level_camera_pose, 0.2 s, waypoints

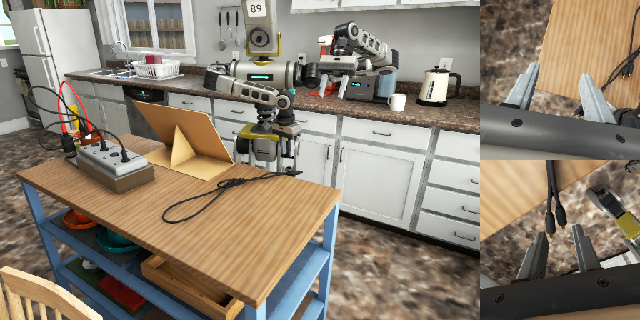R 172 482 1129, 9 100 3, -60 3 80, 31. L 280 226 984, -29 83 -48, -85 1 52, 50. Base. Camera 1471, -1 41 91, 100 3 0
R543620532509600503440503580031 L570556496471583452415501552050 B500500500

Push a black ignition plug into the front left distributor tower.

R544626533512599508444501583031 L570556496471583452415500552050
